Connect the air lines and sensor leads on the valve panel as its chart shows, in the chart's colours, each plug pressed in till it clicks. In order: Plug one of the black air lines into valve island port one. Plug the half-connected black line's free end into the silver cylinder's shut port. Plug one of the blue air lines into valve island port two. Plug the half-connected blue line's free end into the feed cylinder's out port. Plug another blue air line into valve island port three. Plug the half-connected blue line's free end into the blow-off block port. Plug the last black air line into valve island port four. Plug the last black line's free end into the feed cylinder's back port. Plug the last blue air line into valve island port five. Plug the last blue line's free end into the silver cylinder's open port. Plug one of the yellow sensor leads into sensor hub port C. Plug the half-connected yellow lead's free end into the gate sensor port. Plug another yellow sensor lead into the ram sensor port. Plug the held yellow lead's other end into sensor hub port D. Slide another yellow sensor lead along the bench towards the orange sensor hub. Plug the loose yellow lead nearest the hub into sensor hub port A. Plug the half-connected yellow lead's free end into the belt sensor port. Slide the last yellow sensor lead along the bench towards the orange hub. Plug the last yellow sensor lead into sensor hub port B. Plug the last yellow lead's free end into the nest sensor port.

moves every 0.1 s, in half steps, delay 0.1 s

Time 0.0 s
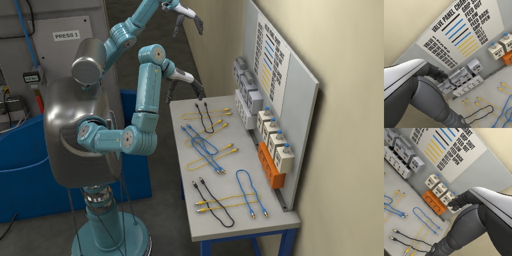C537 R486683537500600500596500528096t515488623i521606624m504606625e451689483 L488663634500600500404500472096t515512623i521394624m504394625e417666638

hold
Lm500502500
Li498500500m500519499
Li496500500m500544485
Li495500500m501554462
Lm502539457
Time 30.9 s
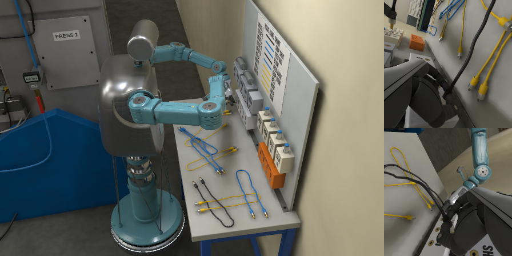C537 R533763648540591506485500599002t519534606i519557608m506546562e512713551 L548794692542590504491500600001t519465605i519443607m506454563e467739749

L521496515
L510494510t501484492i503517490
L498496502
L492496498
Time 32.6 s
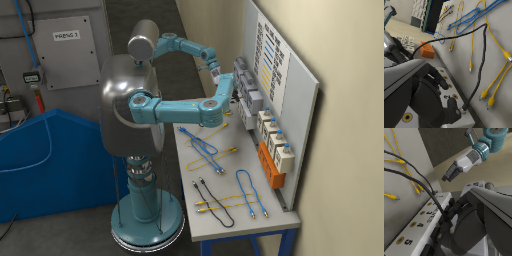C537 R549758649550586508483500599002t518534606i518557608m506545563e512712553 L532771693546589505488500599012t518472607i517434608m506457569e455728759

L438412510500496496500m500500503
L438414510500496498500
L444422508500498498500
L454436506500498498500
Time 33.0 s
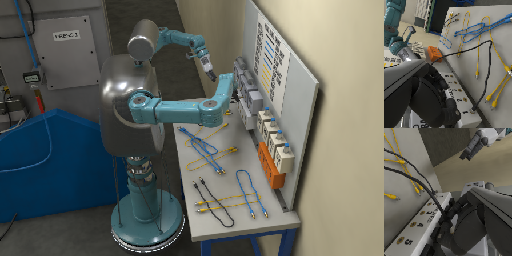C537 R549758649550586508483500599002t518534606i518557608m506545563e512712553 L519753695549587507485500599012t517472606i517433608m506457574e444722764

L474462505
hold
L500498500
L500500500500500500500
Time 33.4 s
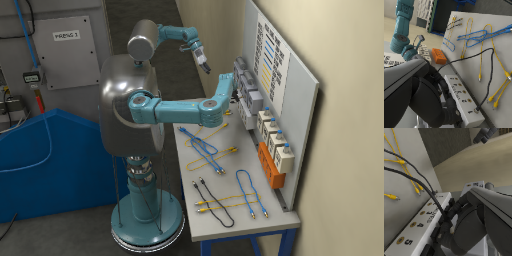C537 R549758649550586508483500599002t518534606i518557608m506545563e512712553 L513744696549587508484500599012t517472606i517433608m506457574e440719765

L500500500
hold
hold
R502500502500496504500
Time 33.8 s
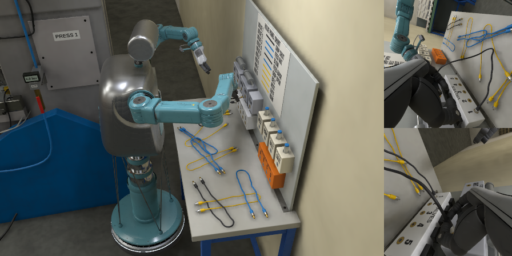C537 R549758649550586508483500599002t518534606i518557608m506545563e512712553 L513744696550587508484500599012t517472606i517433608m506457574e440719765

R504502506498492512500
R508502510497490516500
R508502512497490518500
R508502510497492514500
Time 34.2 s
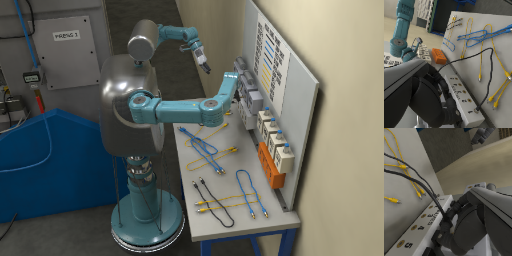C537 R550758651542590510478500598002t518534606i518557608m506545563e513713555 L513744696549587508484500599012t517472606i517433608m506457574e440719765

R510500506
R514500503
R516500503
R512500502t499506498
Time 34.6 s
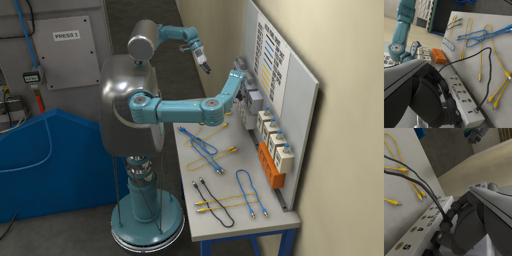C537 R552759652538592510475500597002t518534606i518557608m506545563e514715559 L513744696549587508484500599012t517472606i517433608m506457574e440719765

hold
R504500500500500500500t499509497i502490493
Rt500511495i503488492
Rt500512494i503487491
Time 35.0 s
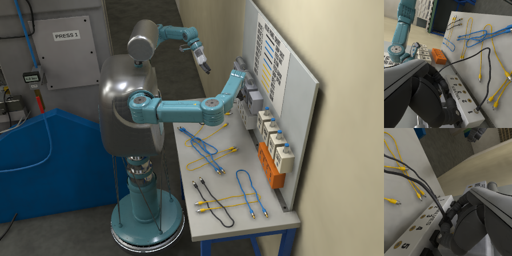C537 R553759652538592510475500597002t518534606i518557608m506545563e514715560 L513744696550587508484500599012t517472606i517433608m506457574e440719765

Rt501515493i504484489
R504500498500496500500t501517492i504483488
R506500500500492500500
R512500500
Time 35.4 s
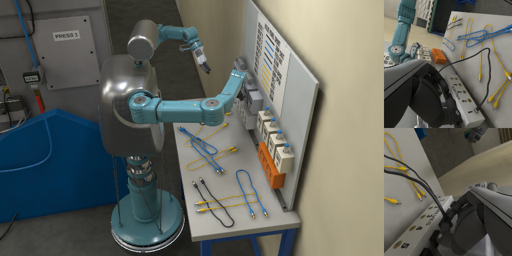C537 R553759652538592511473500596002t518534606i518557608m506545563e514716560 L513744696550587508484500599012t517472606i517433608m506457574e440719765

R518500499
R522500499
R526500499
R526500495
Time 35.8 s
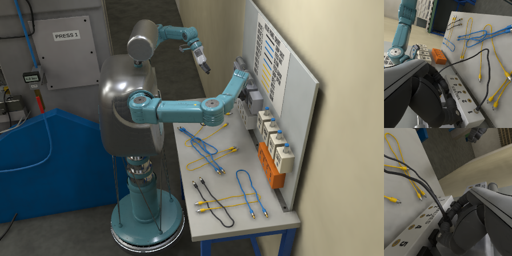C537 R555759652537592511471500596001t520535606i518557608m506545563e514717561 L513744696550586508484500599012t517472606i517433608m506457574e440719765

R520500493
R508498494
R496498498
R492498500
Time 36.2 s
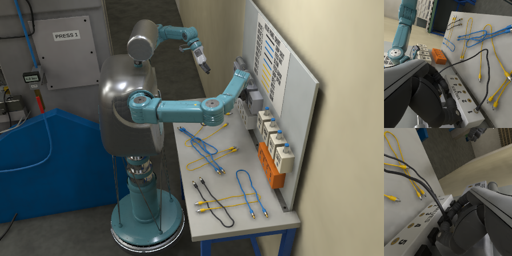C537 R556759652538592511471500596001t520535606i518558608m506545563e514717562 L513744696550587508484500599012t517472606i517433608m506457574e440719765

Re500488500
hold
R496498500
hold
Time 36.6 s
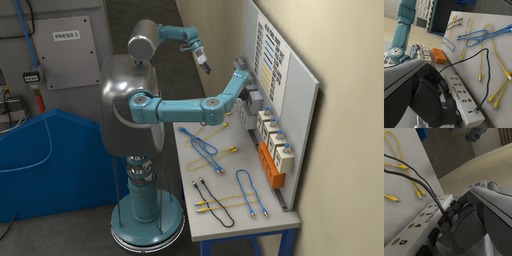C537 R555759652538592511472500596001t518535606i518558608m506545563e514716561 L513744696549587508484500599012t517472606i517433608m506457574e440719765

Rt500510495i503488493
R498500500t500502499i500498499
R492490500t500499500i497501500
R474464495t500499500i495502500
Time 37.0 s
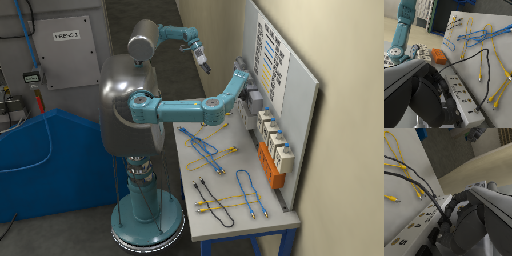C537 R555759652538592511472500596003t518534607i521558609m506545563e514716561 L513744696549587508484500599012t517472606i517433608m506457574e440719765

R459444476t500498500i498501499
R454448440500502498500t500495500i499506499m500499503
R459466410500506496500t499495500i499507500m500500506
R466482393500508496500i499505500m500500506e458490392
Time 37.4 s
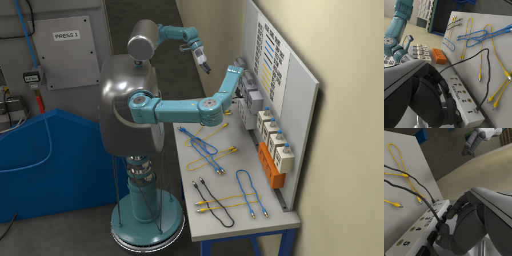C537 R547749644539591511473500596008t518530607i518563608m506544565e512711553 L513744696550587508484500599012t517472606i517433608m506457574e440719765

R470492387500508496500m500500506e450498394
R472496387500508496500m500499505e442504398
R472494387500508496500m500499504e434510401
R472494385502508498500e425512407
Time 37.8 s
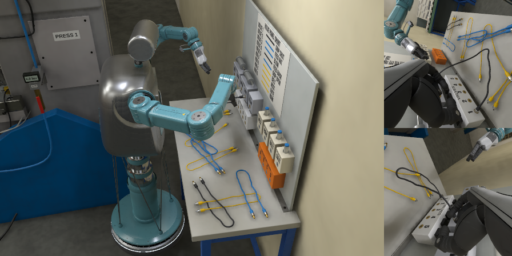C537 R541747621543590509479500598012t518528607i517566608m506543572e502710531 L513744696550587508484500599012t517472606i517433608m506457574e440719765

R472494389500506498500
R476496401500506496500
R481496423
R490498458500502500500
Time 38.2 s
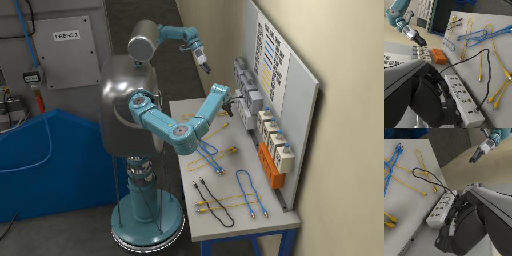C537 R536745600547588508483500599012t517528607i517566608m506543574e486713514 L513744696549587508484500599012t517472606i517433608m506457574e440719765

hold
R502502500
hold
hold
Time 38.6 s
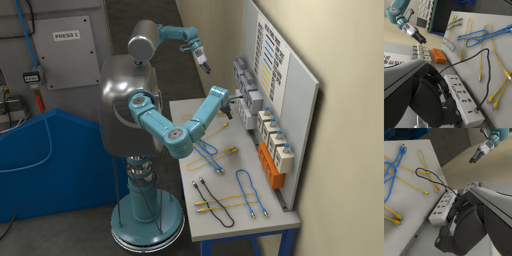C537 R535745597546588508484500599012t517528607i517566608m506543574e482714511 L513744696549587508484500599012t517472606i517433608m506457574e440719765

B498495492
B494485477
B489474459
B485466446
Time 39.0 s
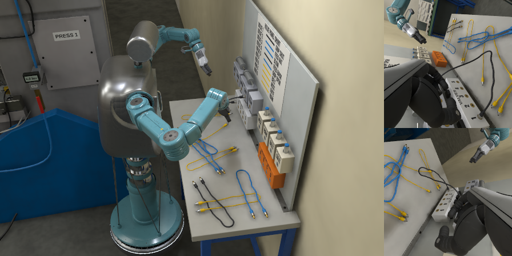C537 R532745588546588505488500599012t517528607i517566608m506543574e478714506 L515745688550587505489501599012t517472606i517433608m506457574e443719762

B484463439
B484465441
B487470451
B491479467
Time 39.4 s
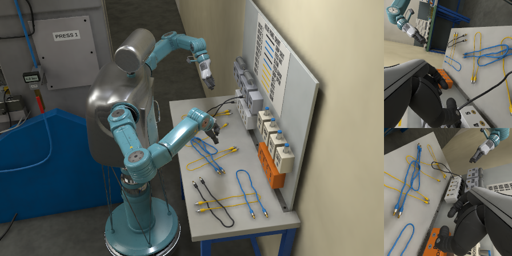C537 R518745550547588498506500600012t517528607i517566608m506543574e450714481 L519744652550587497507500600012t517472606i517433608m506457574e461719739

B496491485
hold
hold
hold
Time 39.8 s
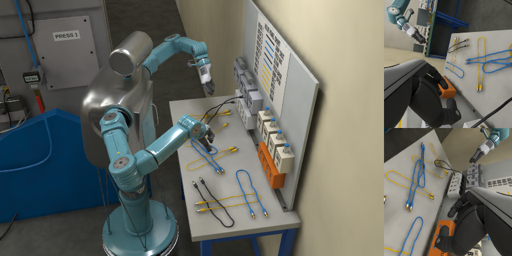C537 R513745543547588496510500599012t517528607i517566608m506543574e439714473 L518744644550587495511500599012t517472606i517433608m506457574e466719730

hold
hold
hold
R501518514500512500500t500498500i500502500
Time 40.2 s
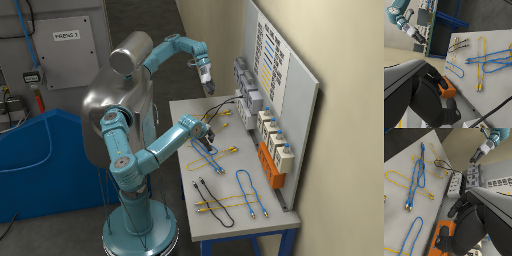C537 R514745543547588495510500599012t517528607i517566608m506543574e440714474 L518744644550587495511500599012t517472606i517433608m506457574e466719730

R501540526500524502500t499492501i499507499
R501554538500532502500t498490501i499512500
R500558544500536502500t497486508i498515509
R500560546500538502500t498485514i499517517
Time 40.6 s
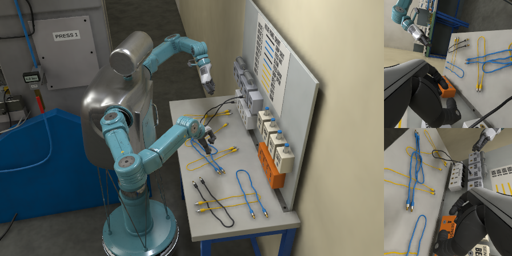C537 R514754548544589487527500596025t516519608i516576609m506543574e443715475 L518744644550587495511500599012t517472606i517433608m506457574e466719730

R500562544502540502500t499484514i499514514
R500562544502540500500t502491509
R500560544502540500500t501495504
R502560546502540500500
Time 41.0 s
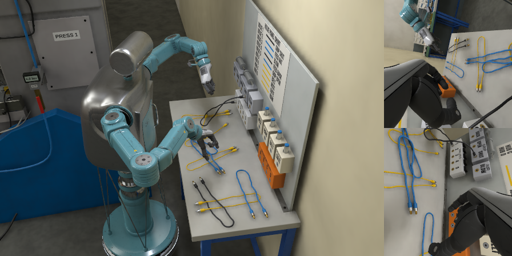C537 R514767557538590476553500585051t516502624i515593625m506543574e454718480 L518744644550587495511500599012t517472606i517433608m506457574e466719730

R502562546502540502500e574534559
R500562544500538502500e570536563
R501564540498538504500e565540570
R501566530492532512500
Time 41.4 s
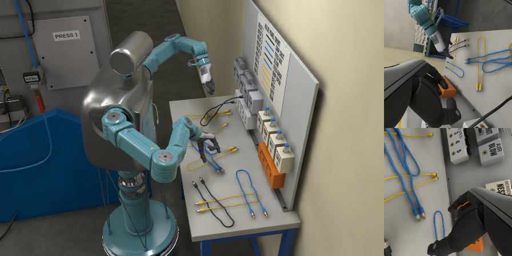C537 R513780566528590467574501567052t516501625i515593625m506543574e469725491 L518744644550587495511500599012t517472606i517433608m506457574e466719730

R501566520487526522500
R500556510485518523500
R500544504485512521500
R500526500491506514500
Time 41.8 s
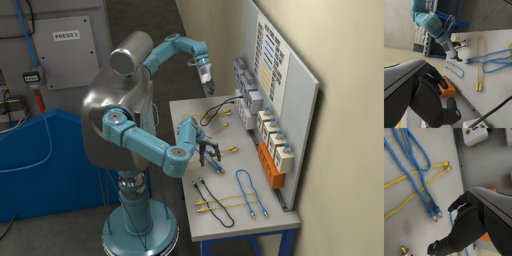C537 R513792569509589456584518552052t516501625i515593625m506543574e479732504 L519744644550587495511500599012t517472606i517433608m506457574e466719730

R500514500
R500520498
R500534498500498500500
R500542500
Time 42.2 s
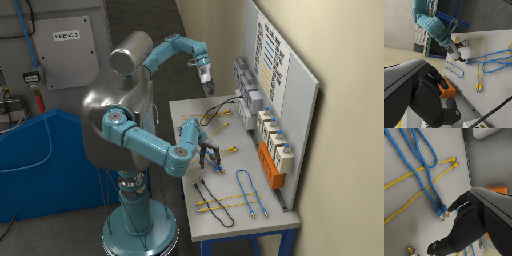C537 R513797569504588454584522550052t516501625i515593625m506543574e480734507 L518744644550587495511500599012t517472606i517433608m506457574e466719730

R502540502e500516508
R516530511
R529514517
R533492519
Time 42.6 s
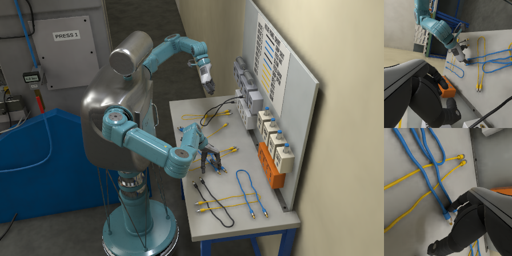C537 R515804570504588453583523551052t516501625i515592625m506543574e480738509 L518744644550587495511500599012t517472606i517433608m506457574e466719730

R527474517
R518450511
R506438504
R500454500
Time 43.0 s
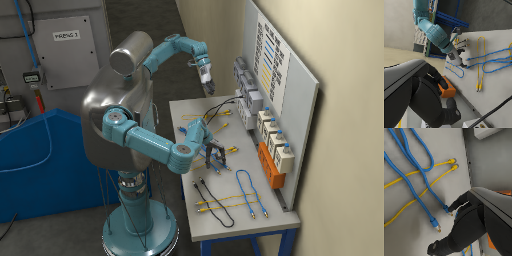C537 R520797573505588454583522551052t516501625i515592625m506543574e482736512 L518744644550587495511500599012t517472606i517433608m506457574e466719730

R500484500
hold
hold
hold
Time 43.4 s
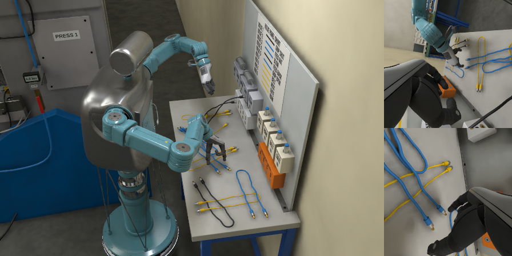C537 R520793573504588454583522551052t516501625i515592625m506543574e483733512 L518744644550587495511500599012t517472606i517433608m506457574e466719730

R500510498496500490500t499502499i500495496
R500520494495500480500t500504497i501490488
R500530492495498472500t500508491i501487483e496518500
R502534492495498468500t501512483i501490487
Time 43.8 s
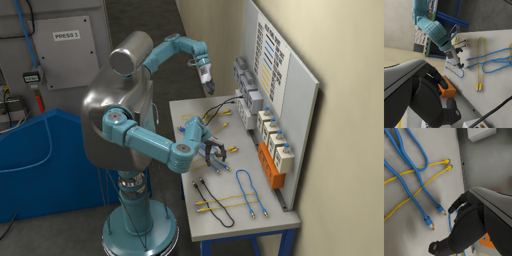C537 R520796572513587451585516550043t515505623i515583617m506543574e483734512 L518744644550587495511500599012t517472606i517433608m506457574e466719730

R502532494495496470500i501490494
R502526494495498476500t500510491i501490499
R500516496497498486500t501510497i501495500
Rt501511499i501495500
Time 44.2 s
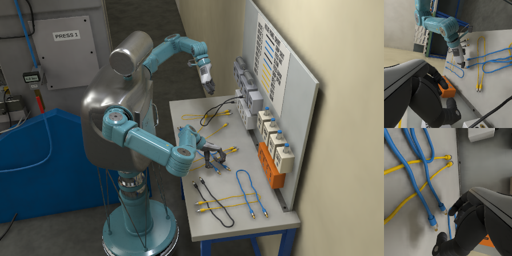C537 R521802571530581449586501551023t516519607i517569608m506543574e481739512 L518744644550587495511500599012t517472606i517433608m506457574e466719730

Rt500500499i501498499
Rt500503498i501492497m500500498
Rt500498500i500499500m500500501
Rt500502500
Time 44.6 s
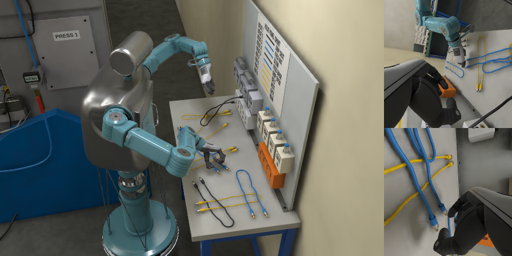C537 R521802571531580449585500552014t517525606i518564606m506543573e481740513 L518744644550587495511500599012t517472606i517433608m506457574e466719730

Ri500500501m500501501
Rt501507498i501493498m500500498
R500506500t500501500i499501500m500501500
R500522500502502500500t500501501i499503501m500500501
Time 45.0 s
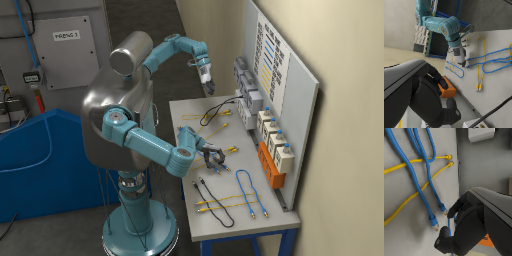C537 R521802570531580449586500552009t517528605i518561606m506543573e481740513 L518744644550587495511500599012t517472606i517433608m506457574e466719730

R500536500504504502500
R500540500
R500532500
hold
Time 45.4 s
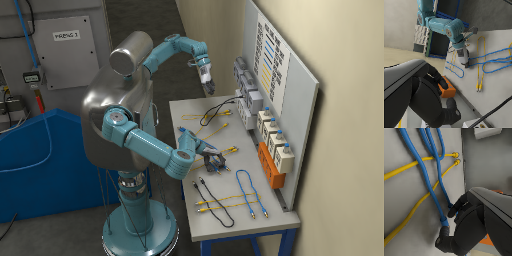C537 R521809570529581450586500550011t517528607i517566608m506543574e480744513 L518744644550587495511500599012t517472606i517433608m506457574e466719730

R500504500
hold
Rt501505500i501496500
Ri501495500
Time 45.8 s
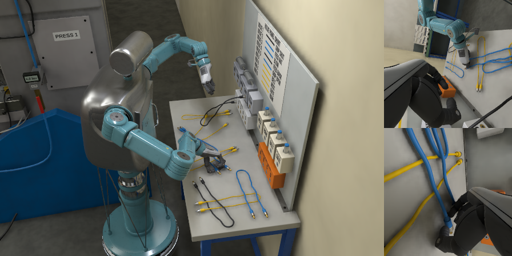C537 R521810570529581450586500550011t517528607i517565608m506543574e480745514 L518744644550587495511500599012t517472606i517433608m506457574e466719730

Ri500495500
Ri500495500
Rt500501500i501495500
Rt500499499i500499499
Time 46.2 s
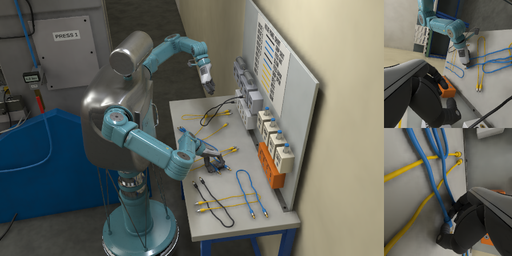C537 R521810570529581450586500550004t518533607i518560608m506543574e480745513 L518744644550587495511500599012t517472606i517433608m506457574e466719730

Rt500506496i501493496m500500498
Rt501513492i502488492m500500497
R498488502m500500497e504488500 L502500488500504500500
R496456506t501509496i502490495m500500497e510472500 L509502460500510498500
